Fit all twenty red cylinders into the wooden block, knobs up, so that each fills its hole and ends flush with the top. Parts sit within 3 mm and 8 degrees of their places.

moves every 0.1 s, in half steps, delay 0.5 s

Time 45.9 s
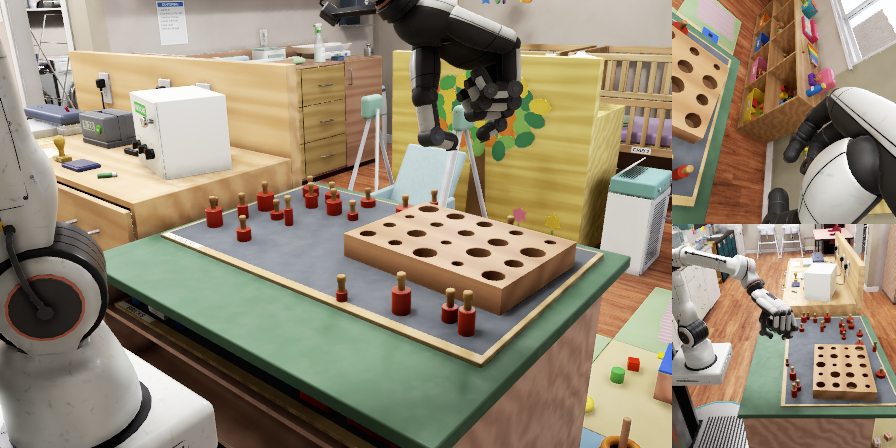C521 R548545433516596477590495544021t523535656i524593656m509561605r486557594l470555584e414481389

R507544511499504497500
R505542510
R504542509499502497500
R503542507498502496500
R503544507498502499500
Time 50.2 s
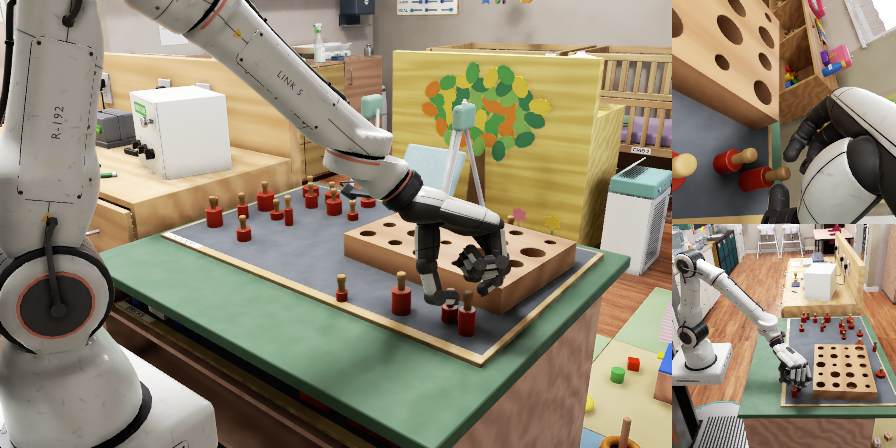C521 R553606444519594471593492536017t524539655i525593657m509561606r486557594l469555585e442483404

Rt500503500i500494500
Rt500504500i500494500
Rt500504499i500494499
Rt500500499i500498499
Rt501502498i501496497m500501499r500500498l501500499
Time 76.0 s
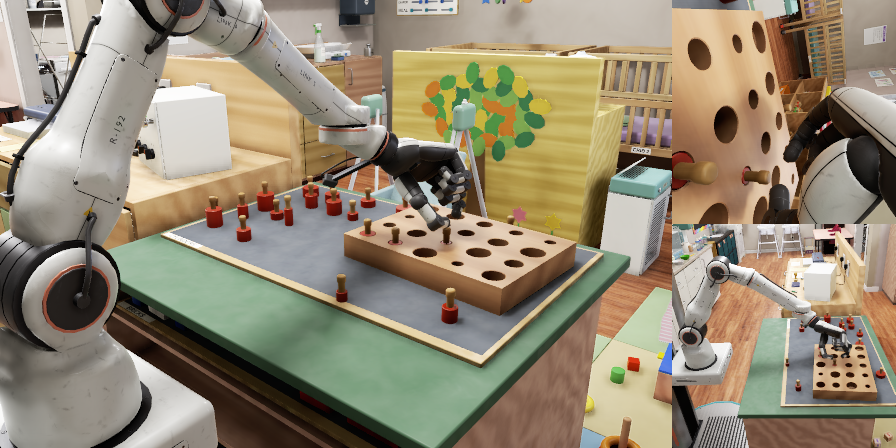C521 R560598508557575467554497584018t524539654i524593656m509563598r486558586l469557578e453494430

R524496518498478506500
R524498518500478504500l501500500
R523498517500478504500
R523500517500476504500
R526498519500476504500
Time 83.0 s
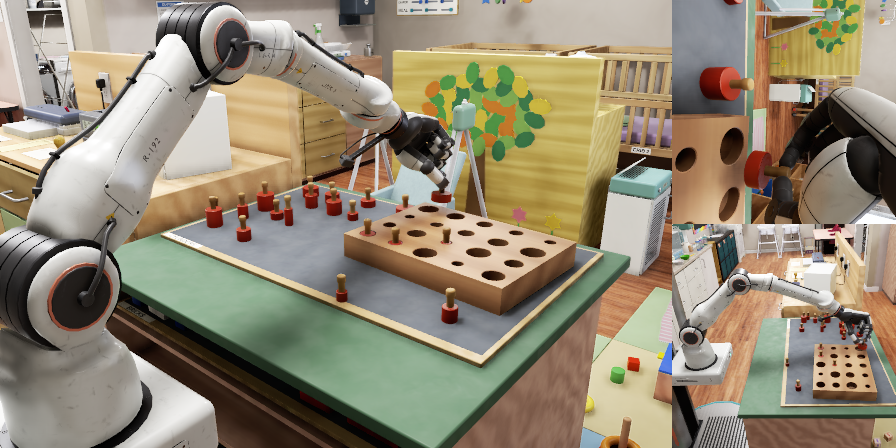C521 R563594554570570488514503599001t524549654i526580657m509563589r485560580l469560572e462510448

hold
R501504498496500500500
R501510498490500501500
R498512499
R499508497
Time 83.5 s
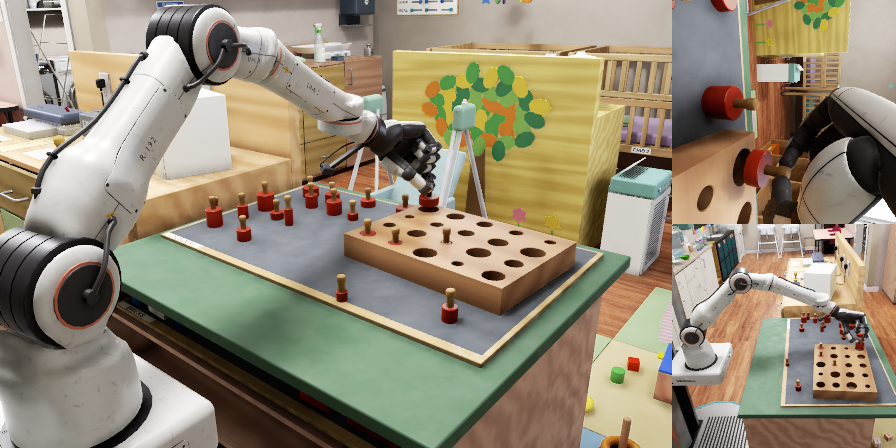C521 R557597556571568483526497596002t525549654i526580657m509564589r486561579l469560572e457511451

R499508497
R499510497
R499514497
R499518497
R499514497
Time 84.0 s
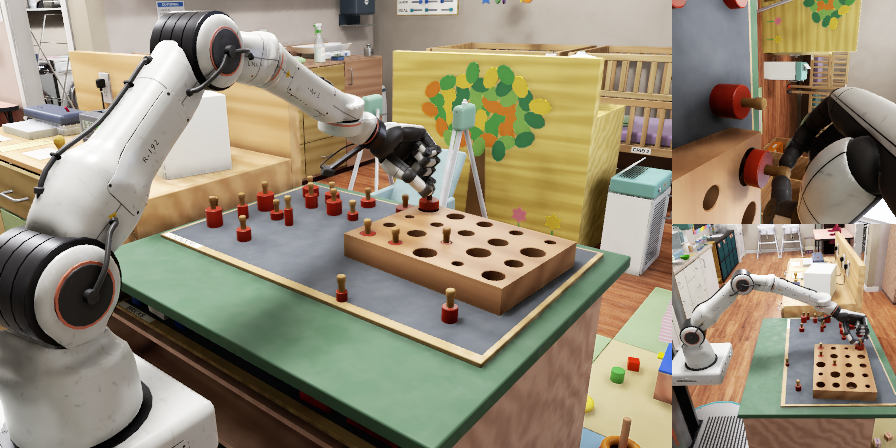C521 R557599556571567479526502596002t525549654i526580657m509564589r486561579l469560572e458512452

R501506498
hold
R499500497
hold
hold
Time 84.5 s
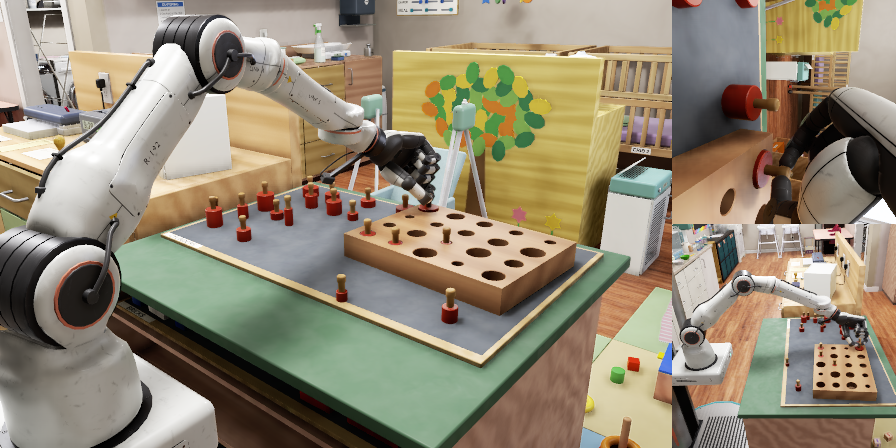C521 R557603556571567479526502596002t525549654i526580657m509564589r486561579l469560572e458514453

R499498497t501505498i501495497
R499500497t500502499i500498499
Rt500499500i500501500
Rt500499500i500501500
Rt500498500i500502500
R501496498t501498500i500502500
R501478498t500494501i499507500m500499503r500499502l500499502
R495462504t499490501i498511500m500499508
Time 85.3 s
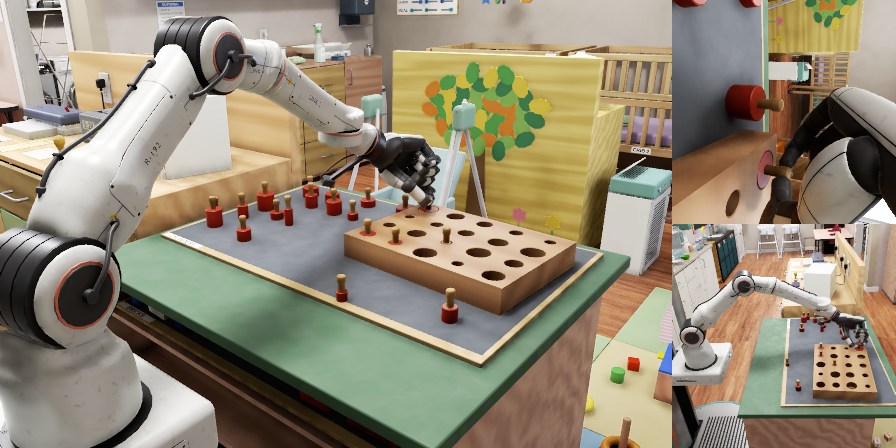C521 R557604556571567480526502596003t525548654i526581657m509564589r486561579l469560572e459514454

R475460529502496504500t499493500m500497511r500497509l501497507
R455472557504490509500t499498500m500498510r500498506l501498504
R444482574507488511500m500500508l501498508
R444490578507488511500r500500503l501499506
R442494577507488511500i500500499m500501503l501499506
R441498579507488511500r500500503
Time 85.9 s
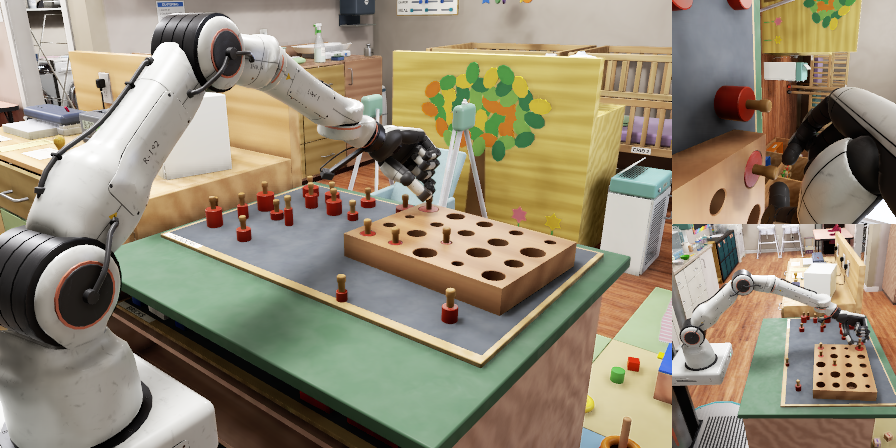C521 R557599557571568480526501597016t525539655i524591657m509563594r486559581l468559574e458513453

R442502577510488511500r500500503
R442510577510486511500r500500503
R448518571508488510500r500500503
R456528562506490509500
R470534540506492506500
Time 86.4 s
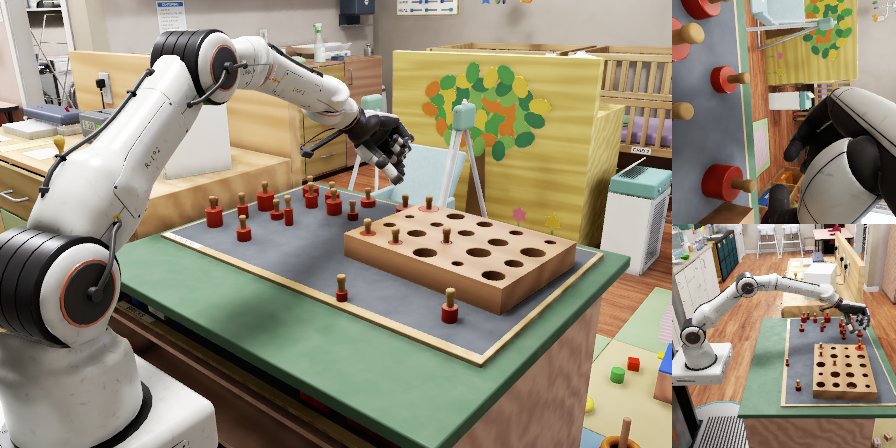C521 R541597578565575491516499599017t524539655i524594657m509562605r486558590l469555584e455518459

R486532519505496503500
R497518505
R501506498502498501500
hold
R500496496
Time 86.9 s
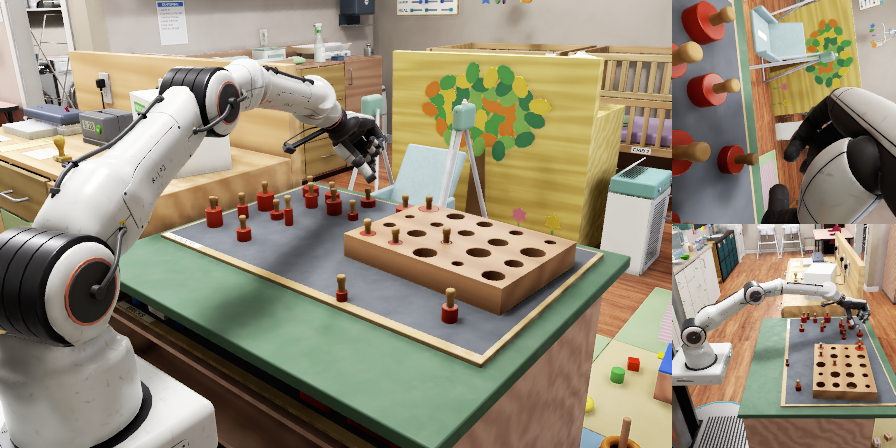C521 R527602599559581501506495600017t524539655i524594656m509562605r486557593l470555585e453532468

R499500497t500503500i500498500
R500506500t500505500i500495500
R499512502
R498520499i500495500
R498524499t500502500i500495500
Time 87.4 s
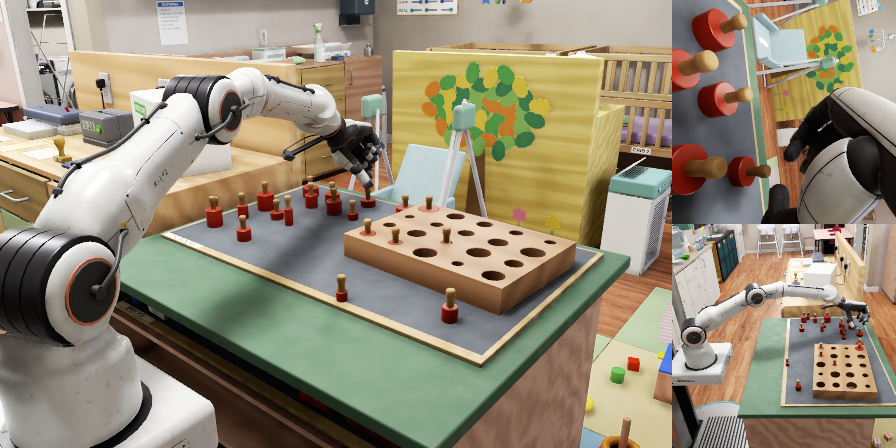C521 R526606600558582503505493600017t524539655i524594656m509562605r486557594l470555585e454535470

R499520497i500495500
R499512497t500502500i501495500
Rt500503500i501495500
Rt500504500i501495500
Rt500504500i500495500
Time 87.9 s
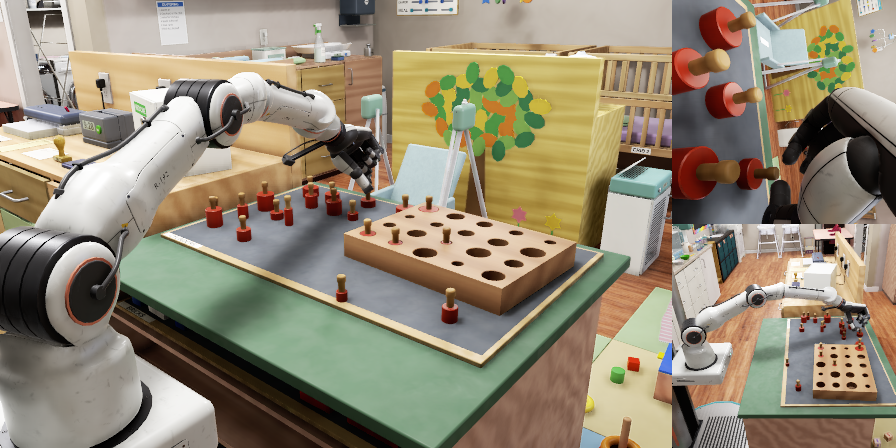C521 R525610601558582503505493600010t524544655i525589657m509562605r486557594l470555585e454537470

Rt500500499i500499499
Rt500502498i500497498m500500499r500500499l500500499
Rt501505497i501495497m500499495r500500496l501500496
R502490497t501507497i501493497l501501496
R500482496m500500495r500500496l502501496
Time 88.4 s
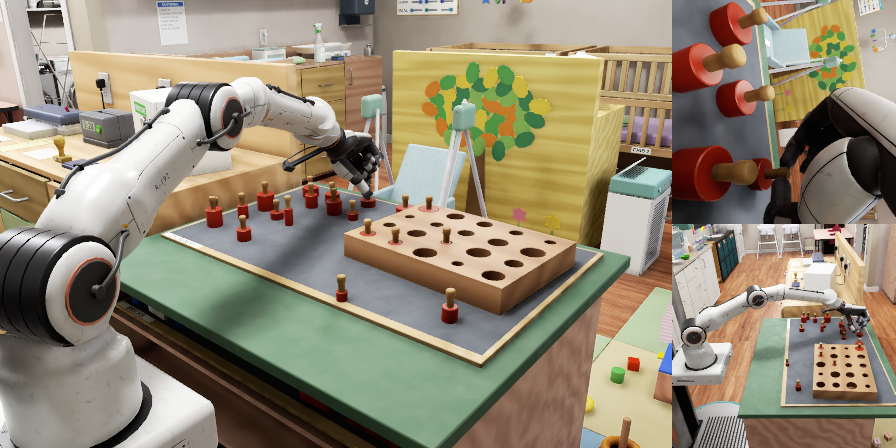C521 R525612601558582503505493600003t524548655i526582657m509562605r486557594l470555585e454538471

R499472497t501508498i501493497m500500495r500500496l501501496
R499470497r500500496
R499478497m500500496r500501496l500500497
Rm500500496r500501496l500501497
hold
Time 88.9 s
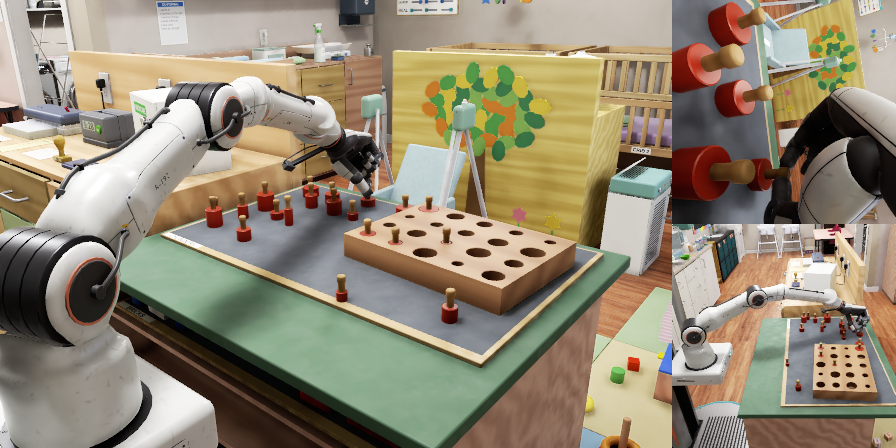C521 R525611601558582503505493600001t524549654i526580656m509561600r486557590l470556581e454538471

Rm500501496r499501496l500501497
R500494496
R502478494m500501497r499501497l500501498
R505456492500502500500m500502498r500502498l500501498
R513434480500504500500
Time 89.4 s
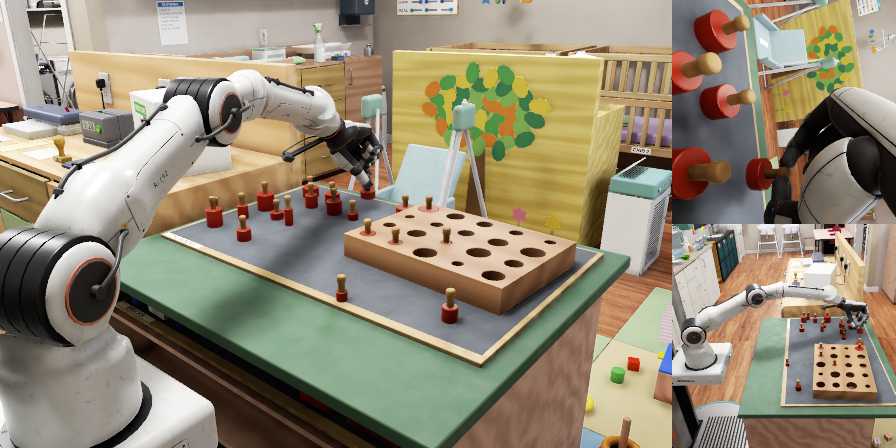C521 R525607601558582503505493600000t525549655i526581657m509562594r486558584l470557576e454536470

R525422464500508500500
R542428444500512500500
R554446430500514500500
R561466418499516502500
R563478415499518502500
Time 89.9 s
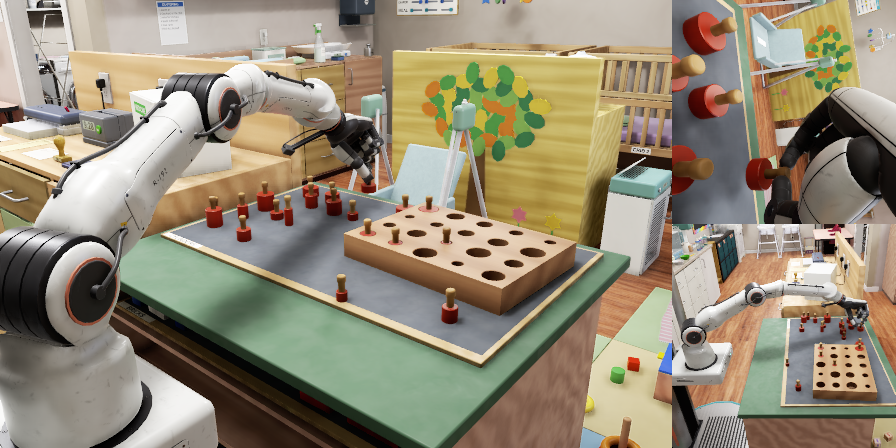C521 R526601600558582502506493600002t525549655i526581657m509564589r486560580l469559572e453534469

R563490415500518500500
R562496416500518500500
R563500415498518499500
R565502416498518499500
R566508414498520499500
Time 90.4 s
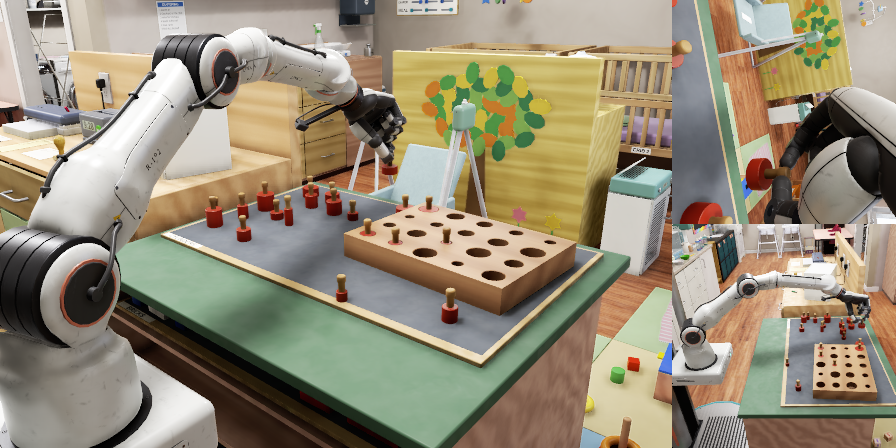C521 R539586582557582496517493598002t525549655i526581657m509564589r486560579l469559572e455520460

R562512416498518499500
R558526423498516499500
R548536435500514500500
R532544456499510502500
R516536479498504499500
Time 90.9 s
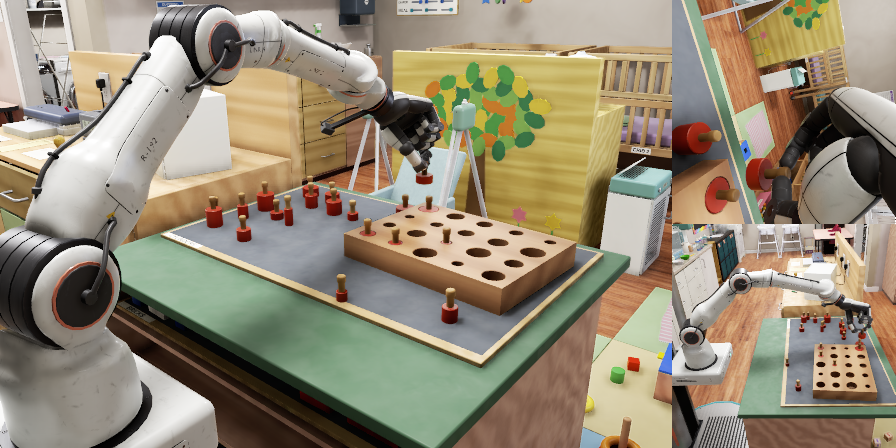C521 R557586559556582487533492594002t525549655i526581657m509564589r486560579l469559572e459511450

R503520492
hold
R498496499
hold
R500500500
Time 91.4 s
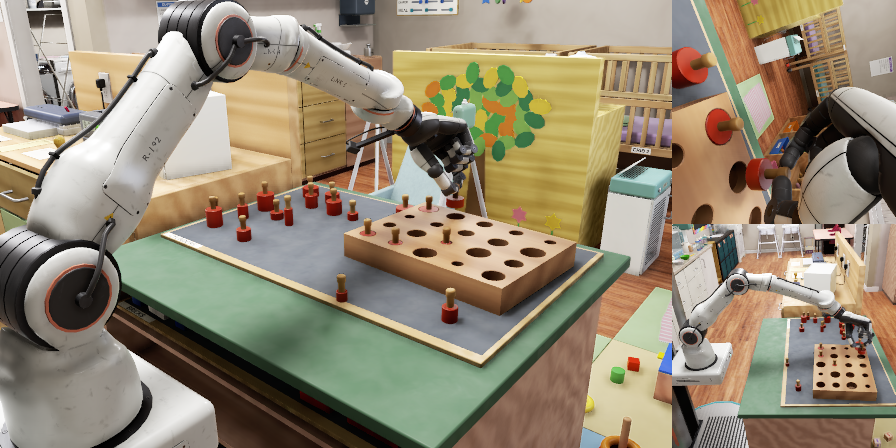C521 R569595543553582480544492589002t525549655i526581657m509564589r486560579l469559572e463509445

R500504500
R497508501499502502500
R498510499
R498510499
R499508497
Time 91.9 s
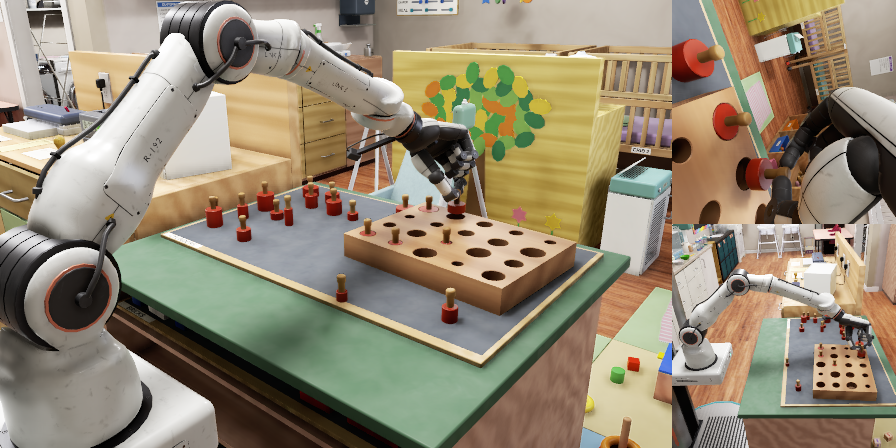C521 R569597542554582480545493589002t525549655i526581657m509564589r486560579l469559572e464510446

R499508497
R499514497
R499518497
R500514500
R500508500
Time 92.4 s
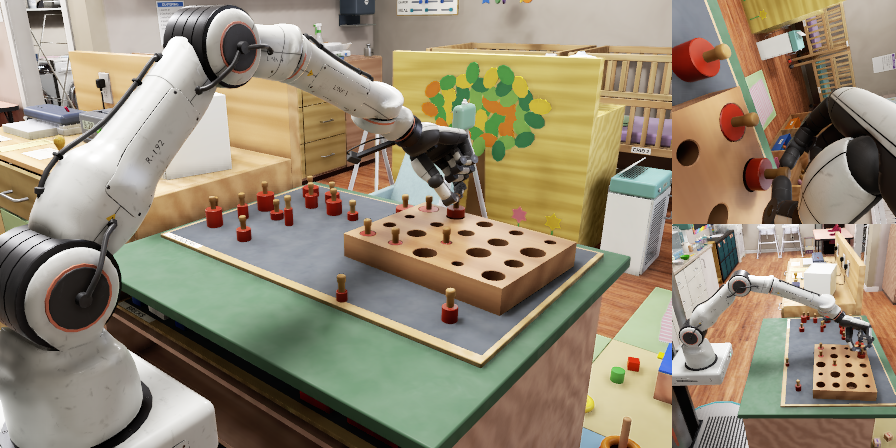C521 R569600543553582479545494589002t525549655i526581657m509564589r486560579l469559572e464511447

hold
hold
R499498497
hold
Rt500505498i501494497
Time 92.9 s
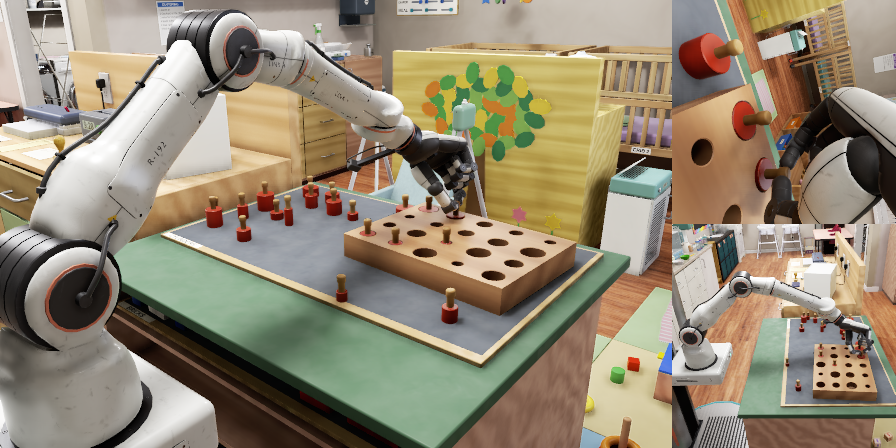C521 R569604543553582479545494589002t524549655i526581657m509564589r486560579l469559572e465512448

Rt500502499i500498499
R499500497t500499500i500501500
Rt500499500
Rt500498500i500502500
Rt501498500i500502500
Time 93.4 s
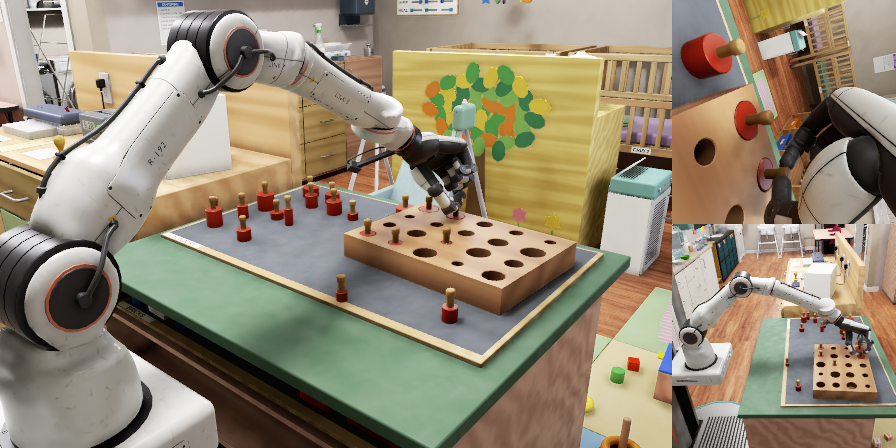C521 R569604543553582479545493589002t524549655i526581657m509564589r486560579l469559572e465512448

R498496499t500494500i499507499m500499503r500499502l500499502
R497478501t500490500i499511499m500499508r500496504
R493458507502500501500t500494500i499509500m500499508r500498509l500499506
R471456531506502509500m499500509r500499506l501499504
R448470557509506515500m499499508r500500504l501498507
R434486574511508516500m500499507r500500503l501499505
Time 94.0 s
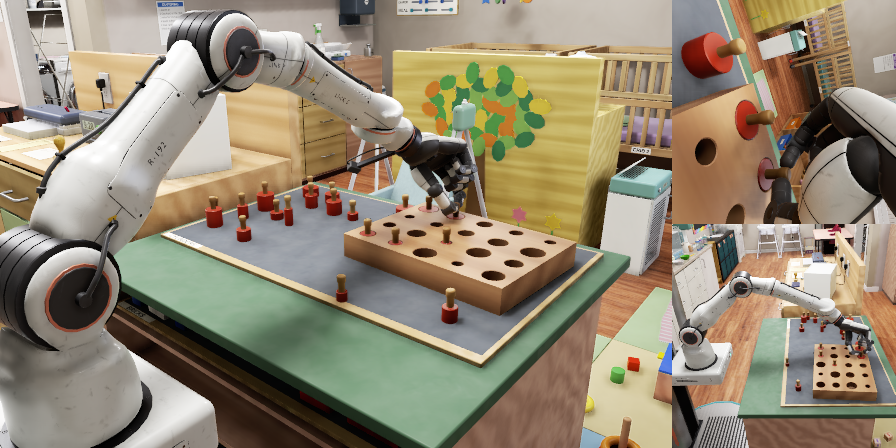C521 R569605543553582479545493589006t524547655i526583657m509564589r486560579l469559572e465512448

R431496580511510516500m500500503l501499506
R434504574511508516500m500500502r500500503l501500503
R441510567511506516500r500500503
R459520547509506513500r500500503l500500501
R476524527506504506500
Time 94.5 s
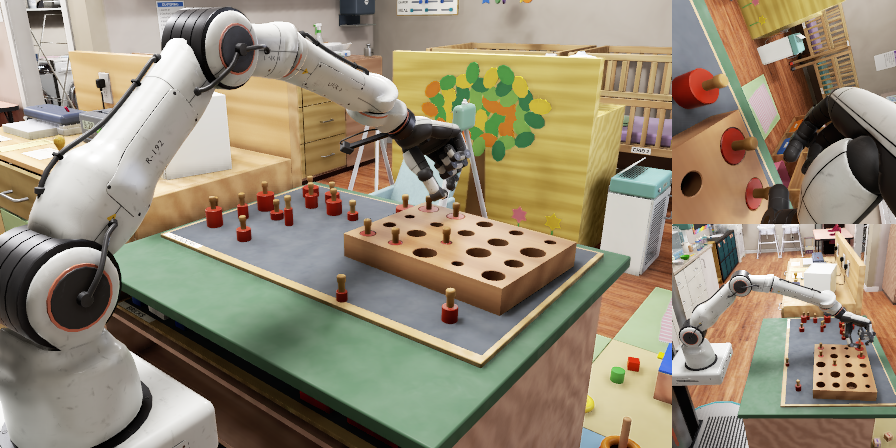C521 R563597550548586481547493588018t524539655i524594657m509563601r486557587l469557578e463512449

R489516510
Rr500500501
hold
hold
R503506499t500503500i500497500
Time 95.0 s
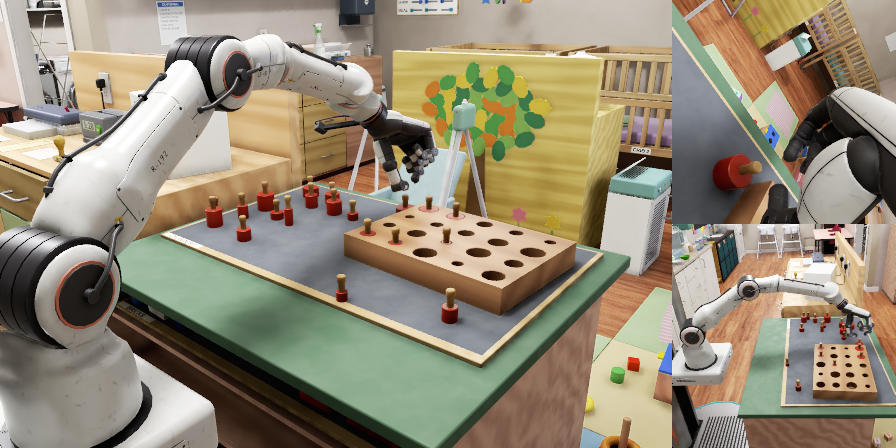C521 R546600569534593486555493583017t525539655i524594657m509562605r486557592l470556584e460521459

R504514500t500505500i500495500
R504522500
R503524499i501495500
R501520498t500502500i501495500
R500512496i501495500
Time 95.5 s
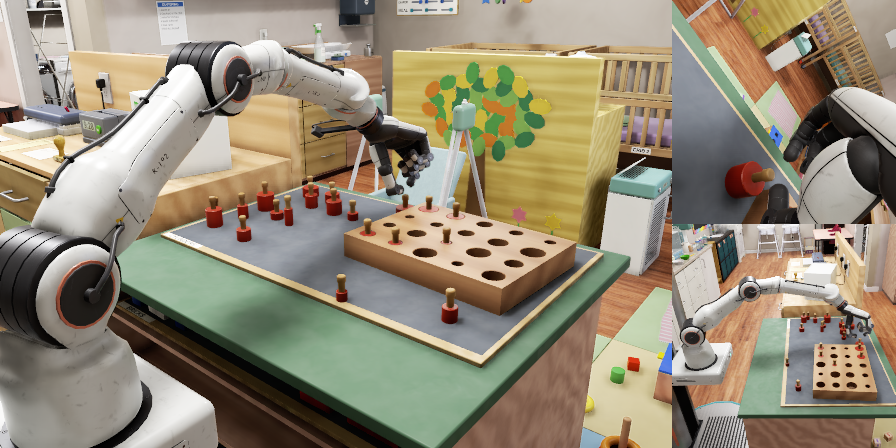C521 R544602571533593487556492583017t525539655i524594657m509562605r486557594l469556585e460522460

Rt499503500i500494500
R499498497t499503500i500494500
Rt500504500i500494500
Rt501504500i501494500
Rt501501499i501498498
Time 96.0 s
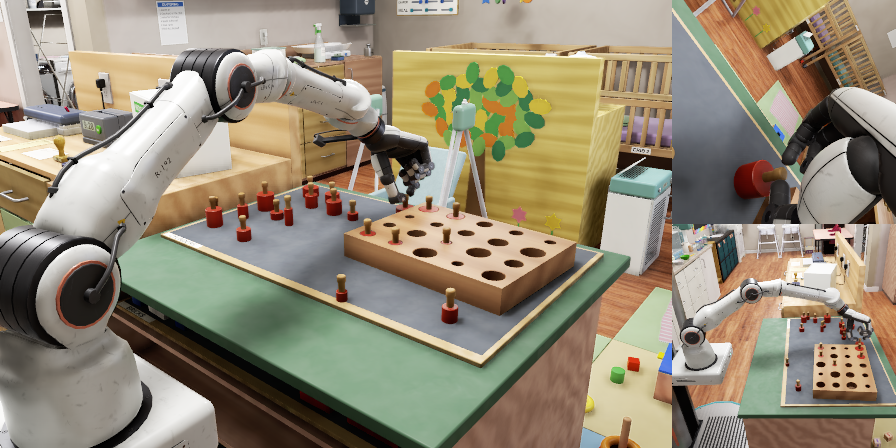C521 R545608571533594487556492583009t525545655i525588657m509562605r486557594l469556585e461525461

Rt501503498i501496497m500500497r500500497l501500497
R499492497t501506496i501493495m500500495r500500496l501501496
R499484497r500500496
R501472498t500508497i501492497m500500495r500500496l501501496
R499468497i501493497m500500496r500500496
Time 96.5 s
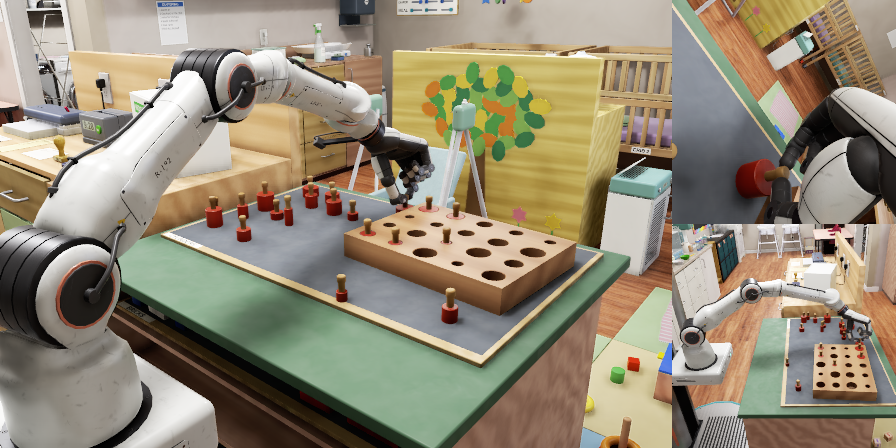C521 R545609571533593487556492583002t524548655i526581658m509562605r486557594l469556585e461525461

R499476497m500500496r500500496l501501497
Rm500500496r500501496l500501497
Rm500500496r499501496l500501497
Rm500500496r499501496l500501497
R500494496m500501496r499501496l500501497
